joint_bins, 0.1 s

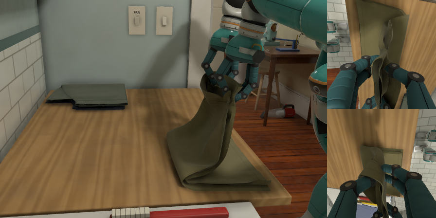R joints 128 55 -97 112 -77 68 80, 452 -57 181, 20 7 -98, -98 0 -20, 0, tips 0 -6 142, 12 8 144, -12 9 145. L joints 102 51 -63 112 -91 93 84, 450 64 181, 20 -6 -98, 98 2 20, 1, tips 0 9 142, 12 -10 144, -12 -9 144. Torso joints 458. Base. Camera 717 814 412, -13 -94 -33, -99 13 2

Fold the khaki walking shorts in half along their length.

128 129 126 139 118 123 141 0 128 128 128 128 128 128 128 128 128 125 130 127 140 121 125 136 0 128 128 128 128 128 128 128 128 128 128 128 128 128
